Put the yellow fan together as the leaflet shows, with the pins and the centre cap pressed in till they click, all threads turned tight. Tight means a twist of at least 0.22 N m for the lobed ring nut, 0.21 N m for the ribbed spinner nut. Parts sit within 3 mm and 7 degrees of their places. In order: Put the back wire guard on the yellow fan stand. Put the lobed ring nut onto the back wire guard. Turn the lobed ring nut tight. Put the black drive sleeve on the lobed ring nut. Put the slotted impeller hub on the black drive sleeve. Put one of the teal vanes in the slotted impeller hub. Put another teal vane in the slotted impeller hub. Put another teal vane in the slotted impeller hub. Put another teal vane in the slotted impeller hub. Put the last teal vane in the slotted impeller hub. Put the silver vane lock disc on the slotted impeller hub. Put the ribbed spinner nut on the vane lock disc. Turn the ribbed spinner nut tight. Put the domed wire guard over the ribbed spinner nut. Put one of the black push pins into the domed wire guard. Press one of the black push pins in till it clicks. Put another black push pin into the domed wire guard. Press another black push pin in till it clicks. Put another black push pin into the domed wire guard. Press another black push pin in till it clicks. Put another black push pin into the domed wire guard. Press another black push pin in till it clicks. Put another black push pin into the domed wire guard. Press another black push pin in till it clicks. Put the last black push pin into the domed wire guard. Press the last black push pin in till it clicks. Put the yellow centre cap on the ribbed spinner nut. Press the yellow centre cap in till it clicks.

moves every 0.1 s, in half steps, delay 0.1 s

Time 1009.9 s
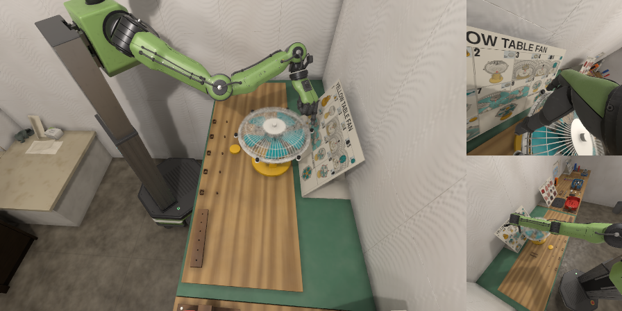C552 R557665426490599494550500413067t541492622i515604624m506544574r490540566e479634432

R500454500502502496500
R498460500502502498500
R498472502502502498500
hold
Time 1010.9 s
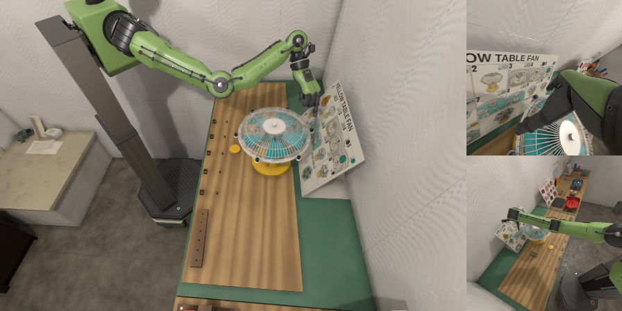C552 R557656426493600496548500412067t541492622i515604624m506544575r490540566e481631431

Rt484496500i507501500m499544547
Rt481497500i506500500m500558538
Rt486498499m501548517
Rm501527502
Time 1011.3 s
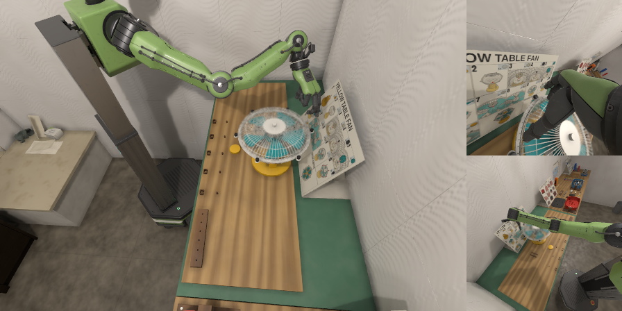C552 R557656426493600496548500412095t521488623i523605624m505590626r490540566e481631431

Rt496500500
Rt499500500
R498500502t500510502i500493502m501495500
R496506510498494502500t500517501i500484501m500488500
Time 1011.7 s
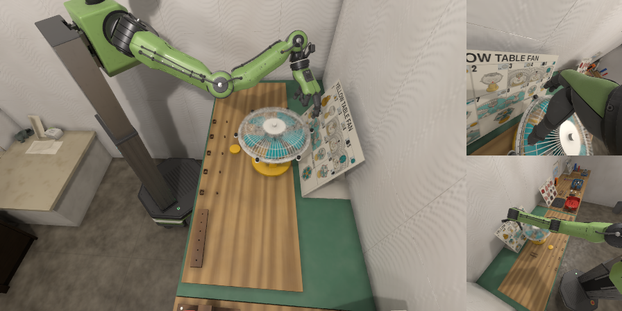C552 R557656426493600496548500412096t515487623i524606624m506606625r490540566e481631431

R493514520496488502500t500516501m500488500
R488522535494480504500t500510500i500489500m500488500
R482530547492472504500i500496500m500495500
R477534553490466504500m500495500
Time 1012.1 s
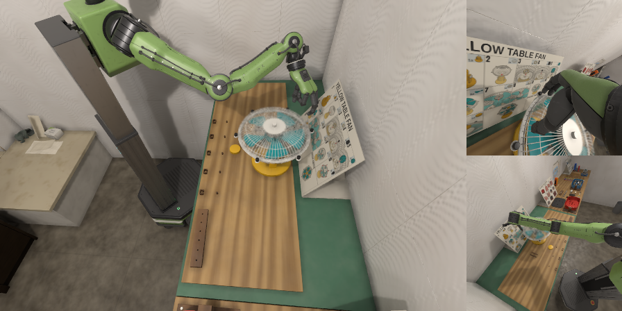C552 R556658430491599492555499417072t515504624i524589625m506593625r490540566e479634431

R475536555492466504500t500504500m500499500
R473536555492466504500t500509500i500497500m500497500r500500499
R471536556494464502500t500502500i500499500m500499500r500500501
R467536558494464502500t500497500m500498500
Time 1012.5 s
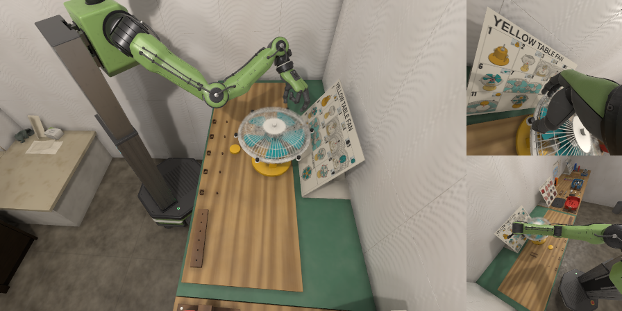C552 R550667443492598483577495436062t515511624i524586626m506589625r490540565e474643431

R463534556496464502500i500501500r500500501
R461534556496466502500i500501500
R459532556496466502500
R455532556498464502500
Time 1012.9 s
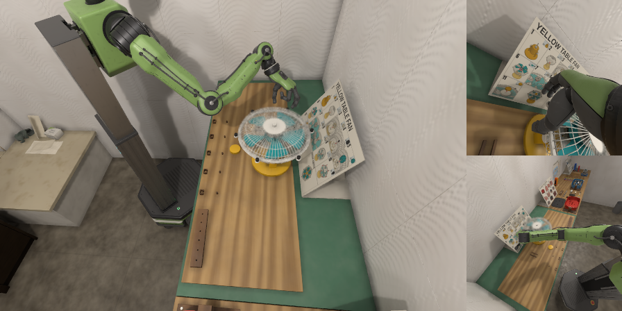C552 R542674454496597477591494459066t515506624i524587626m506588625r490540567e467651430

R451532555498464500500
R447530555500464500500
R443528555500464500500
R439526555502464500500
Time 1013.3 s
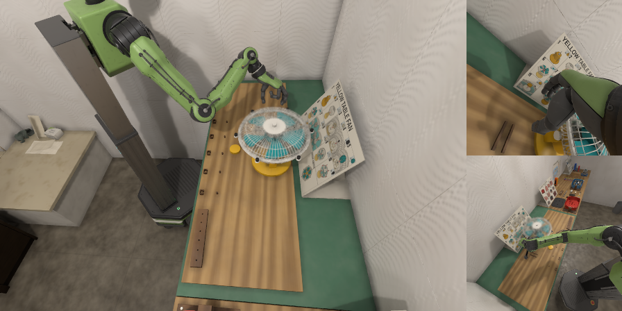C552 R531681465502597476599494484066t515506624i524587626m506587625r490540567e459658429

R435526553504464500500
R429524554504466500500
R425522554506466500500
R419518554508466500500
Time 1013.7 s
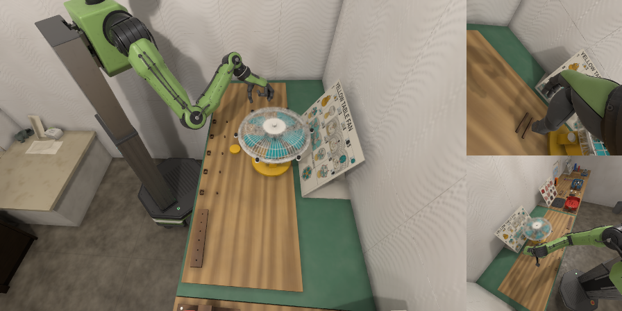C552 R517686476509597479599493511066t515506624i524587626m506587625r490540567e449665427

R412518552510466500500
R406516553512466499500
R404514551514468501500
R406510547514474501500
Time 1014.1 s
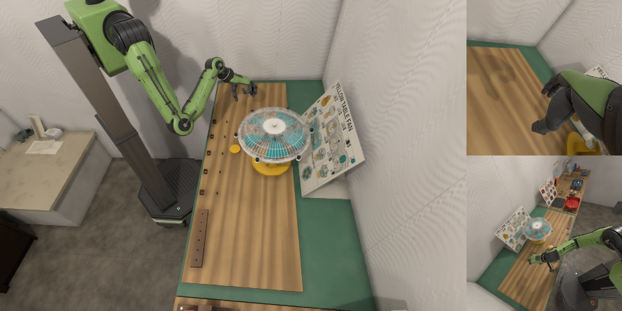C552 R498689487514599490593491535066t515506624i524587626m506587625r490540567e434671425

R414508540516478503500
R433506531512486503500
R455504520508492502500
R479502511504496502500
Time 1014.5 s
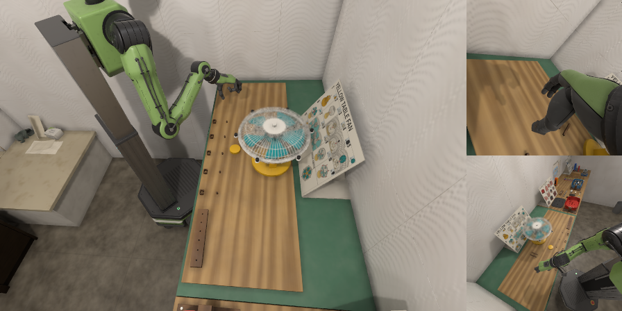C552 R483690494513599500588488546066t515506624i524587626m506587625r490540567e418676426

hold
hold
hold
hold
hold
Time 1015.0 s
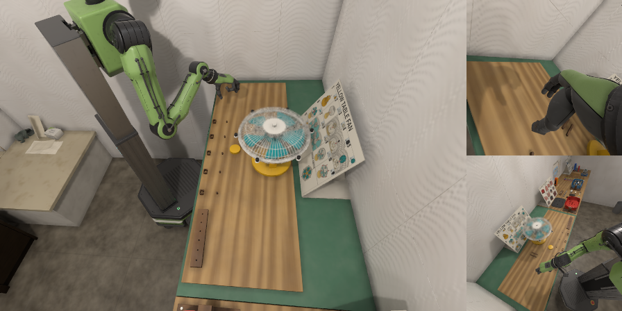C552 R481690495512599502587488547066t515506624i524587626m506587625r490540567e415676427

R498500502
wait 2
R500500500
hold
B500500499
B500500493
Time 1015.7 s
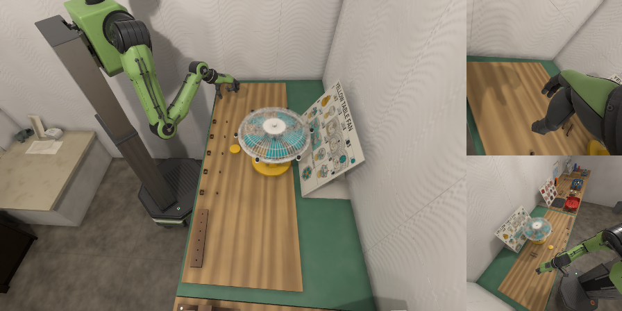C552 R480690495512599502587488547066t515506624i524587626m506587625r490540567e415676427

B500500480
B500500465
R500500498 B500500452
B500500442
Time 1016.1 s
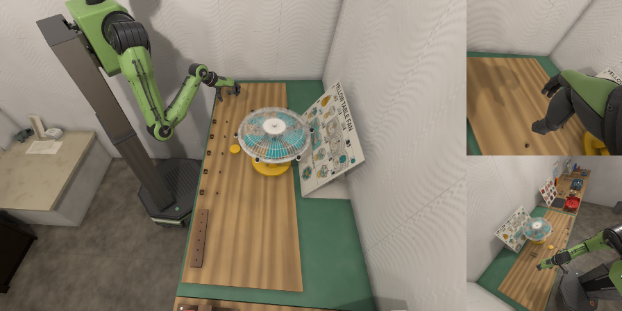C552 R482691487512599501590488541066t515506624i524587626m506587625r490540567e413676425

R500500498 B500500433
B500500428
B500500425
B500500425
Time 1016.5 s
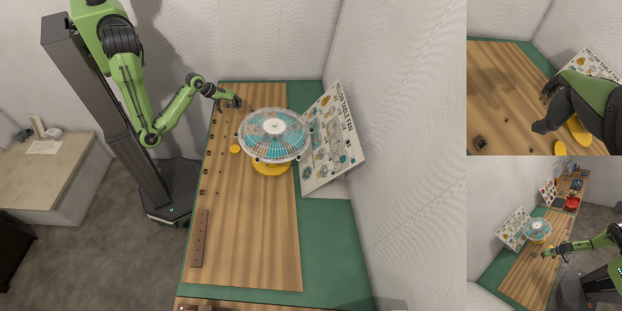C552 R482691464512599499597488522066t515506624i524587626m506587625r490540567e402676416

B500500427
B500500433
B500500441
B500500453
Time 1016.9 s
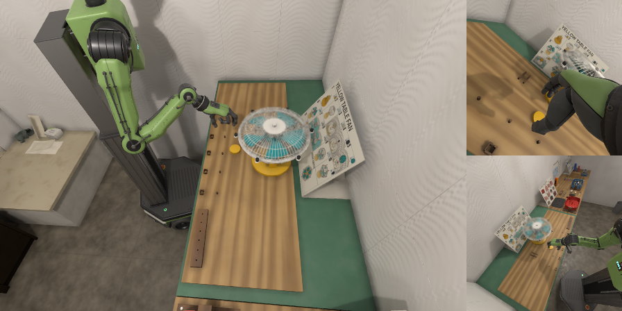C552 R477691440512599496599488501066t515506624i524587626m506587625r490540567e389676410

B500500466
R501500502 B500500479
hold
R501500502
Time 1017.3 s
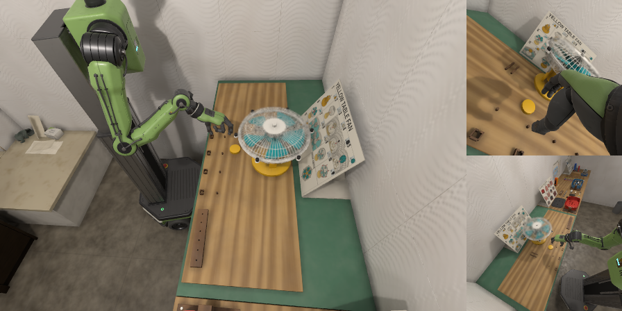C552 R473691430512599495599488492066t515506624i524587626m506587625r490540567e382676408

hold
hold
hold
R508514501501502502500
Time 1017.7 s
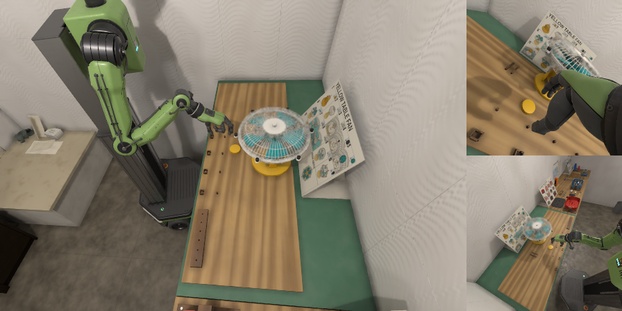C552 R473691430511599495599488493066t515506624i524587626m506587625r490540567e382676408

R518528504503504505500
R524542503503504508500
R527552500504506509500
R528558497504508509500
